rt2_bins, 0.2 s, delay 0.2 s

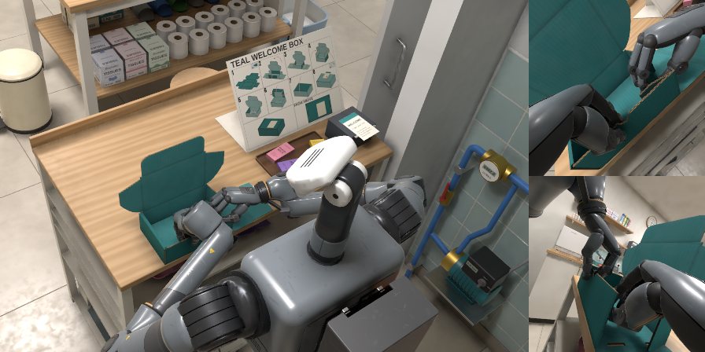R 494 -71 42, 3 69 -72, 41 65 64, 6, tips 17 36 123, 25 59 125, 6 57 125, -14 58 121. L 466 24 57, -6 0 -100, -99 16 6, 0, tips 17 -39 123, 24 -53 125, 6 -51 124, -13 -48 121. Base. Camera -357 536 1357, 51 -45 -73, -57 -81 10

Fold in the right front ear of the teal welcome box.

0 128 127 128 128 126 125 243 128 128 128 128 127 128 128 128 128 128 128 128 128 128 128 128 128 128 255 128 128 128 128 129 126 128 128 128 127 127 129 128 128 128
